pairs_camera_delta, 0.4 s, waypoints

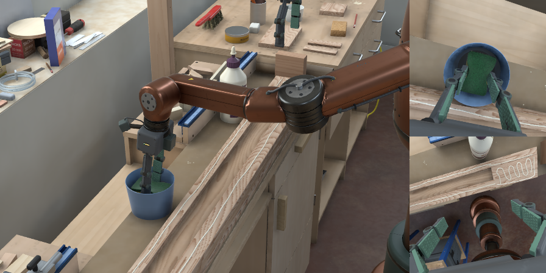R 238 -287 1970, 2 86 51, 39 -48 79, 138. L -140 121 1798, -11 82 56, 40 -48 78, 48. Camera 2021, -2 -86 -51

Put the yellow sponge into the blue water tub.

R: position x=+0 y=+0 z=+0 | L: position x=+0 y=+4 z=+2 rotation rx=+0.0 ry=+0.0 rz=+0.1 grip=-1
